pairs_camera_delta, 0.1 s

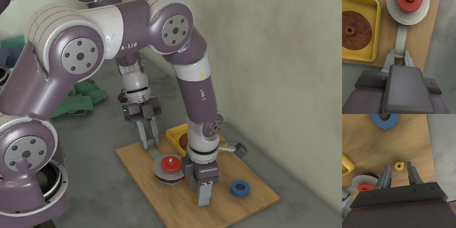R 70 191 1003, -1 81 59, 26 57 -78, 44. L -60 80 1164, 22 96 19, -87 28 -40, 26. Base. Camera 786, 1 -81 -59

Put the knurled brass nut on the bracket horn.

R: position x=+1 y=+9 z=+6 | L: position x=+0 y=+0 z=+0 rotation rx=-0.2 ry=-0.1 rz=+0.1 grip=-25 | base forward=+0 left=+0 turn_left=+0.0
